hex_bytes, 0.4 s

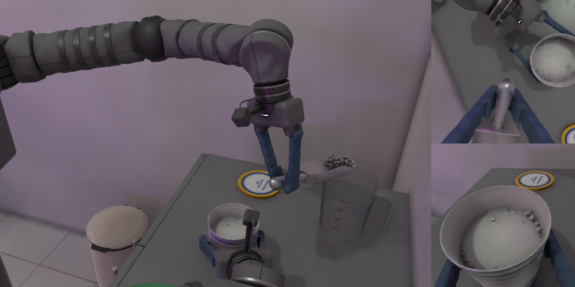R 36 657 655, -11 46 88, 99 0 12, 108. L 129 485 633, 17 95 -26, -61 31 73, 14. Camera 1570, 0 53 85, 100 0 0

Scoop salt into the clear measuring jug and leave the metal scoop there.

8008008008008008002B86817228408167DC766FFF
